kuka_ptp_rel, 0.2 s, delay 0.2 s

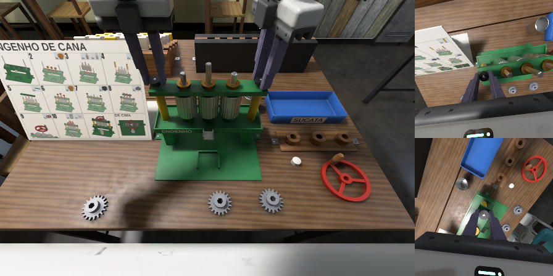R joints 126 22 -121 83 -55 80 119, 502 -130 241, 0 0 -100, -94 -34 0, 28. L joints 101 27 -83 83 99 -103 -123, 502 126 242, 0 0 -100, -2 -100 0, 28. Torso joints 331. Base. Head 0 55. Camera 142 0 509, 57 0 -82, 0 -100 0

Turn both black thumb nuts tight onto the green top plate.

R: PTP_REL {A1 0.58, A2 -0.38, A3 -0.99, A4 0.02, A5 0.86, A6 -0.58, A7 7.29}
R: GRIP(0.3)
L: PTP_REL {A1 -0.42, A2 -0.03, A3 0.61, A4 0.03, A5 -0.42, A6 -0.35, A7 -7.81}
L: GRIP(0.3)
